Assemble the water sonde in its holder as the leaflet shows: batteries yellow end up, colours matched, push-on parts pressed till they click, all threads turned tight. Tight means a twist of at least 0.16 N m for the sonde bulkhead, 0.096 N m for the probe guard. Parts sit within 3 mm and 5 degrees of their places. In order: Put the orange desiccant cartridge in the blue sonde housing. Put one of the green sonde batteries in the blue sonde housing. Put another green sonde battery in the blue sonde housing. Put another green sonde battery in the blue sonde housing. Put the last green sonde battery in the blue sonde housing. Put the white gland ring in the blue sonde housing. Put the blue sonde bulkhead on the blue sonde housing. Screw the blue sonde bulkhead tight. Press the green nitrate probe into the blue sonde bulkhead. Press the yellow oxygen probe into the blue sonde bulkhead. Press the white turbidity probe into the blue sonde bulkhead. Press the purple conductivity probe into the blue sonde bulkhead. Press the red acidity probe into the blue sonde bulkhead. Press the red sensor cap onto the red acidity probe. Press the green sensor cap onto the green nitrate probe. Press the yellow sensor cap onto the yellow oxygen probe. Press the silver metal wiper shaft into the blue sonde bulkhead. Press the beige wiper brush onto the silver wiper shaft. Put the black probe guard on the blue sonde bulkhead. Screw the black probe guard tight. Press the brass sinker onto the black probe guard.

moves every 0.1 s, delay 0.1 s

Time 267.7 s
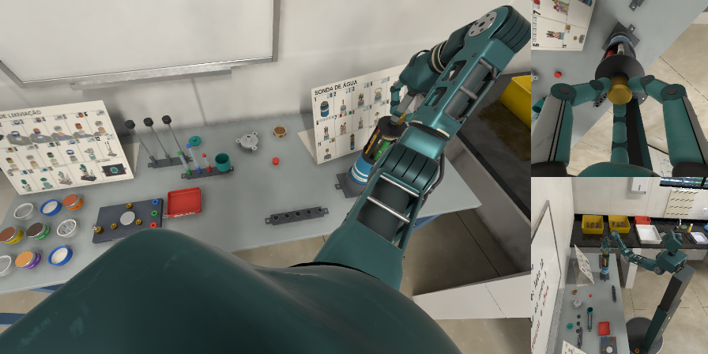C557 R587604366500600501530501404024t500479652i518511652m483510651e559584306 E543557

R499498500500502500500t500506498i492495497m508495497
R499498500500503500500t500499500i501500500m499500500
R500497500500503500500t500499500
R500489500t500499499i501501499m499501499
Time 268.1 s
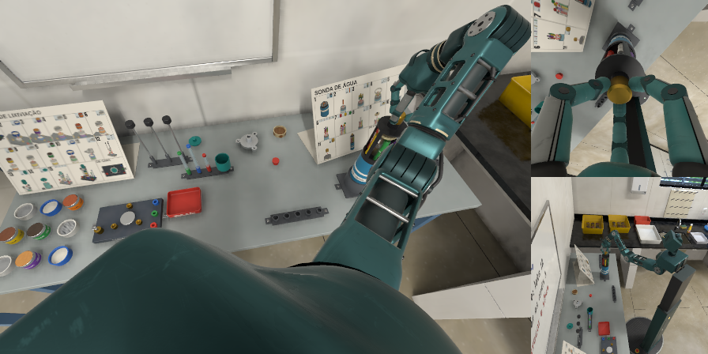C557 R587604366500600501527501404028t500477653i520512653m481511652e558584306 E543557

R501480499t500498499i501501499m499501499
R509479493t500494500i505503500m495503500
R520484486499500500500t500488500i510506500m490506500
R534486478t500484501i514508501m486508501
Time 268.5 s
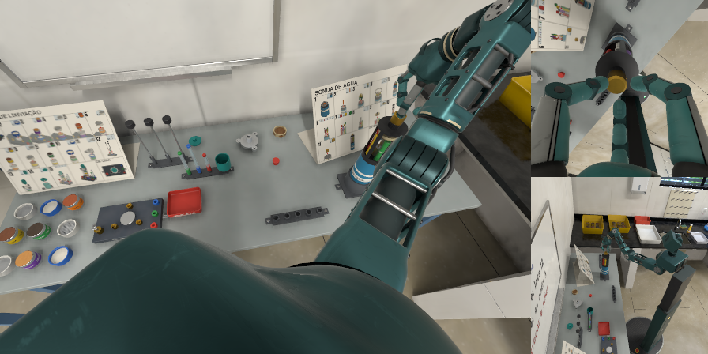C557 R590597364500600501526501403036t500473652i523513652m478513652e560580306 E543557

R542487473t500486500i513507500m487508500
R539488474
R530491480t500496500m495503500
R516495489
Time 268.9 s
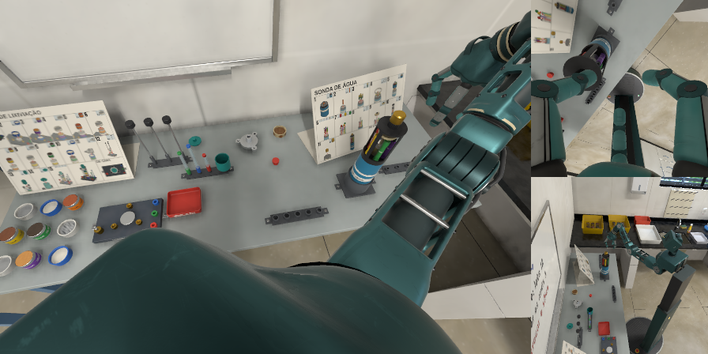C557 R605591354500600500526501403067t500458652i537521652m464521652e568571301 E543557

R505498497
hold
hold
hold
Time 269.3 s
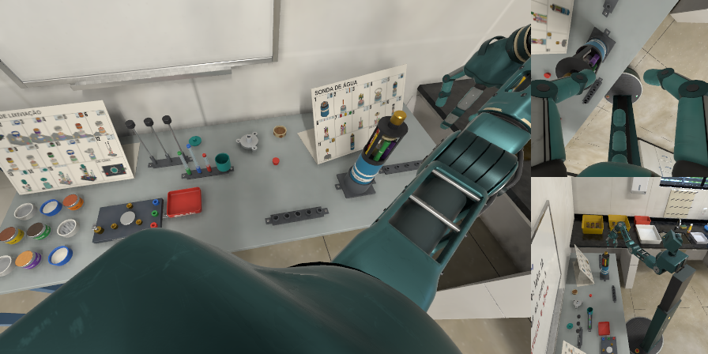C557 R608590352500600500526500403069t500457652i537522652m463522652e571568298 E543557

hold
hold
hold
hold
hold
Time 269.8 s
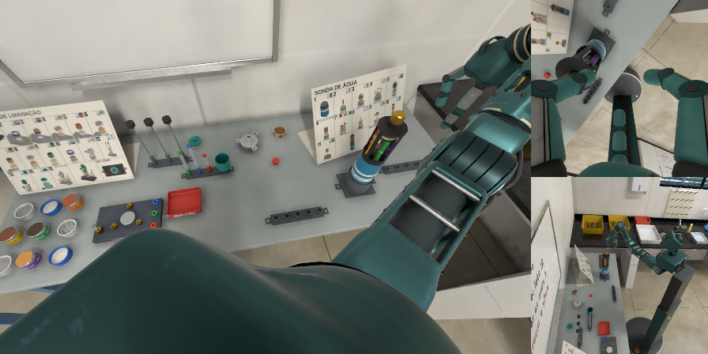C557 R608591353500600500526500403069t500457652i537522652m463522652e571568299 E543557

hold
hold
hold
hold
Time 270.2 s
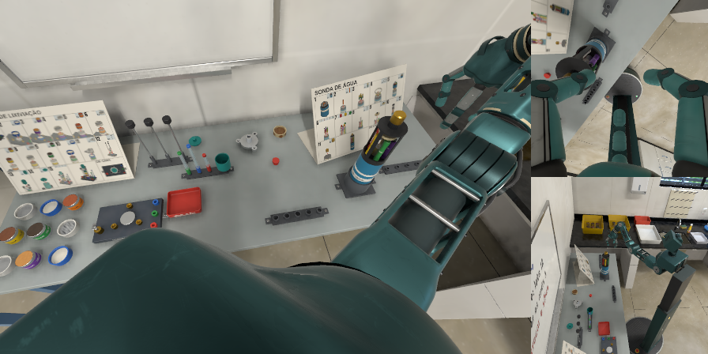C557 R608591353500600500526500403069t500457652i537522652m463522652e571568298 E543557

hold
hold
hold
hold
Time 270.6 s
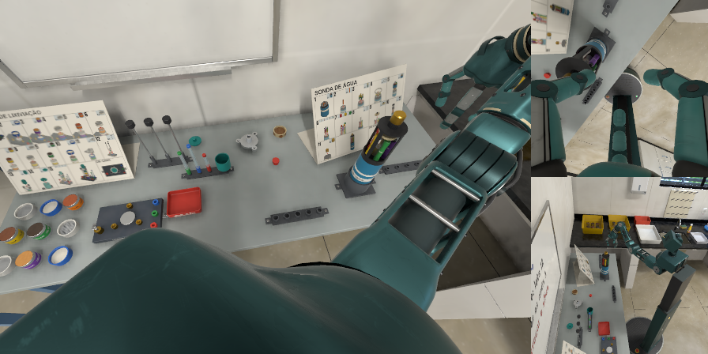C557 R608591353500600500526500403069t500457652i537522652m463522652e571568298 E543557

done
